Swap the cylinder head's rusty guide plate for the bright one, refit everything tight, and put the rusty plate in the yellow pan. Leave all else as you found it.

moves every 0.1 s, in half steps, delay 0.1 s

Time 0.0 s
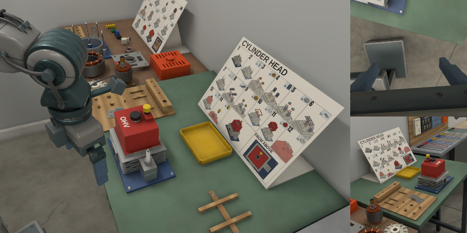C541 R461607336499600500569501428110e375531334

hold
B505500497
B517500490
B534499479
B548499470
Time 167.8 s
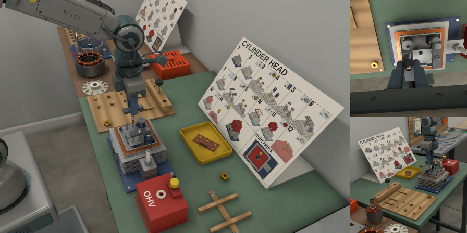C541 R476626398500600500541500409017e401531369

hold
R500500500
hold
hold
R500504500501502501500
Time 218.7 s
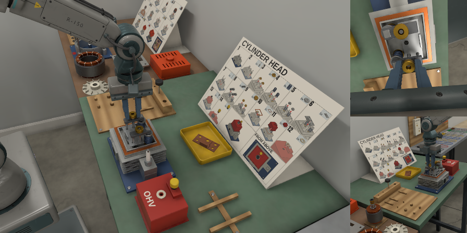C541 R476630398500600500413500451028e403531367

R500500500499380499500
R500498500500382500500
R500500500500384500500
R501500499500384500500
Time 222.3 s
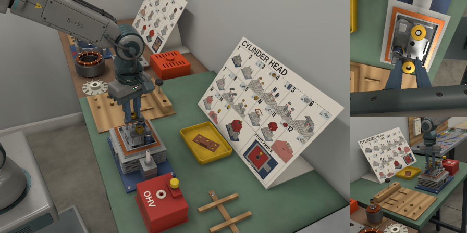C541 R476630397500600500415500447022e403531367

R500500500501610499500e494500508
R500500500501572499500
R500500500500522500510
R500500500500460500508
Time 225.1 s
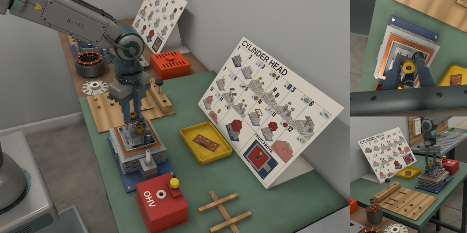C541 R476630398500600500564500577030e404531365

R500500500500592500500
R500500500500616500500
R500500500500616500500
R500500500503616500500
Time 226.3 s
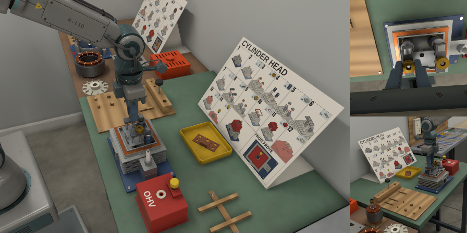C541 R476630398500600500521500402021e404531366

R500500500503618500500
R500500500503618500500
R499500501503616500500
R499500501501616499500
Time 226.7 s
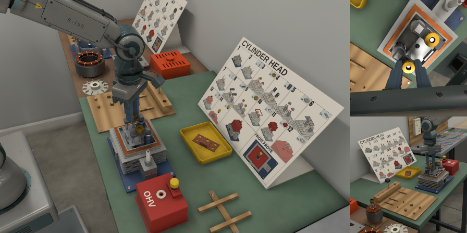C541 R476630397500600500443500418021e403531367

R499500501501616499500
R500500500501618499500
R500500500501610499500
R500500500501572499500
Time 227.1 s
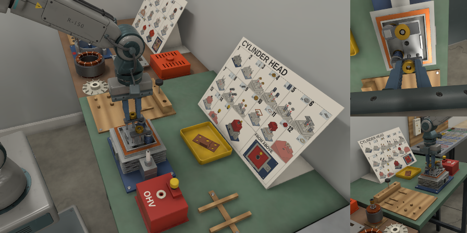C541 R476630397500600499401500485021e403531367

R500500500501522499510
R500500500501460499508
R500500500500412500500
R500500500500388500500
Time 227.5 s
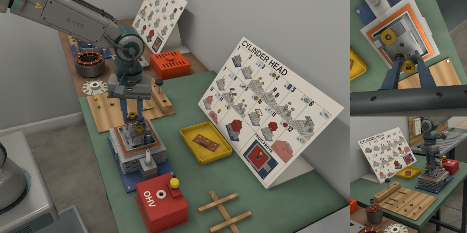C541 R476630397500600500401500487029e403531367

R501500501500384500500
R500500500500384500500
R500500500499382499500
R500500500499382499500
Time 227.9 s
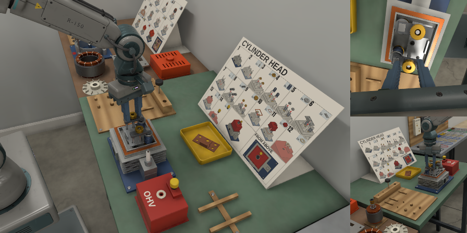C541 R476630398500600500441500419029e403531366

R500498500500384500500
R500500500500384500500
R500500500500384500500
R500500500499384499500
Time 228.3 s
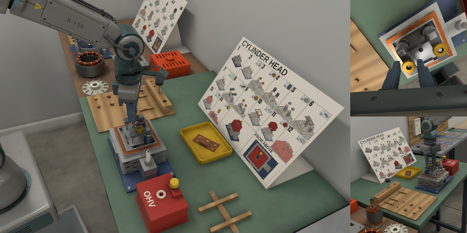C541 R476630398500600500519500402029e404531366

R500500500497384500500
R500500500497382500500
R500500500500382500500
R501500499500384500500
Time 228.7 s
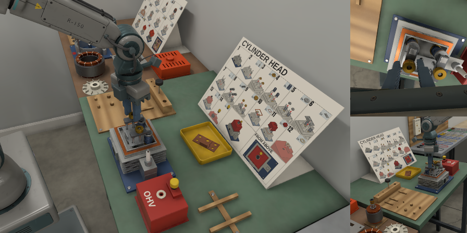C541 R476630398500600500585500447029e404531365

R500500500500384500500
R500500500499384499500
R500498500499382499500
R500498500499382499500
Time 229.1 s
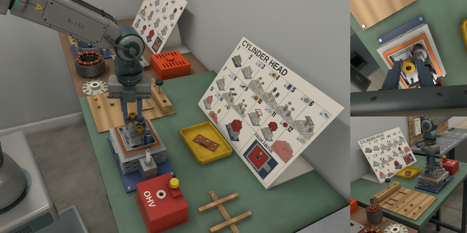C541 R476630398500600500597500525029e404531365

R500500500499390501500
R500500500499430501500
R500500500500478500480
R500500500500540500500
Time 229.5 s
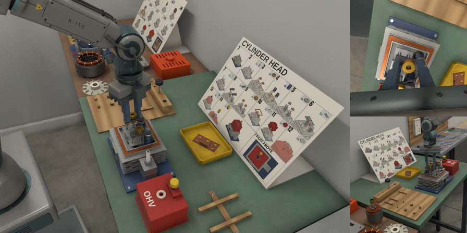C541 R476630398500600500565500576028e404531364

R500500500501588499500
R500500500501612499500
R500500500500618500500
R500500500501618501500
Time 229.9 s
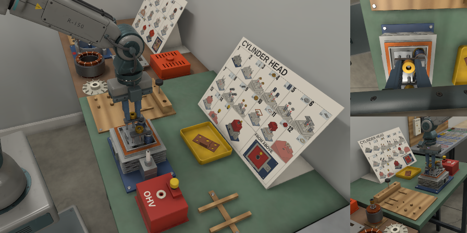C541 R476630398500600500596500527022e404531365

R500500500503616500500
R500500500501616499500
R500500500500616500500
R500500500501618501500
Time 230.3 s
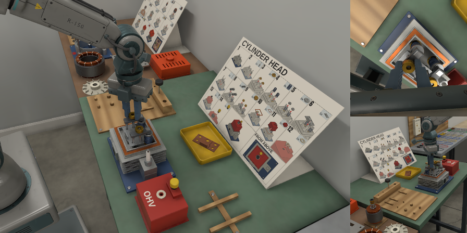C541 R476630398500600500586500449022e404531365

R500500500501618501500
R500500500501616501500
R500500500503616500500e494500508
R500500500501616499500
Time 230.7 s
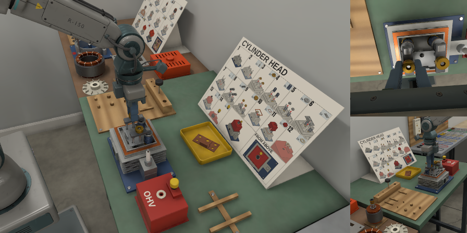C541 R476630398500600500521500402022e404531366

R499500501501618499500
R499500501503618500500
R499500501503616500500
R499500501503616500500
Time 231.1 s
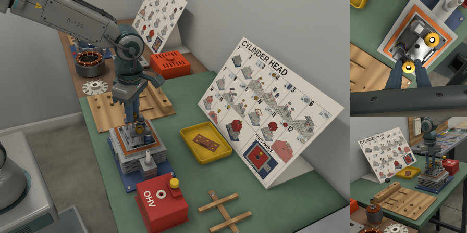C541 R476630397500600500443500418022e403531367

R499500501503616500500
R499500501501618499500
R499500501501610499500
R500500500501572499500
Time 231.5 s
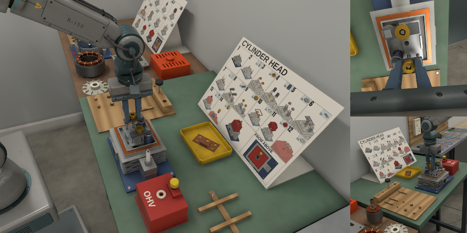C541 R476630397500600500401500485022e403532368

hold
hold
hold
R500500503500456500510
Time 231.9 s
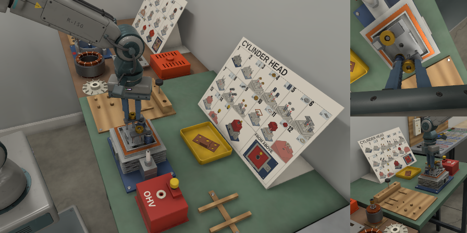C541 R476630397500600500400500507022e403531368

R500500503500410500508
R500500500500384500500
R500500497500382500500
R501500499500384500500
